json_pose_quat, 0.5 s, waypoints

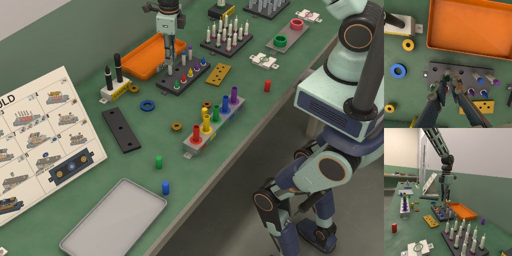R 555 219 94, 0 1 -100, 50 -86 -1, 11. Base. Camera -388 1126 1051, 48 -52 -70, -73 -68 1
{"arm": {"position": [0.555, 0.219, 0.094], "rotation": [0.005, -0.965, -0.261, -0.002], "gripper": 0.011}, "base": [0.000, 0.000, 0.000]}

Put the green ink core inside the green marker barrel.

{"arm": {"position": [0.520, 0.230, 0.157], "rotation": [0.003, -0.965, -0.261, 0.000], "gripper": 0.000}}
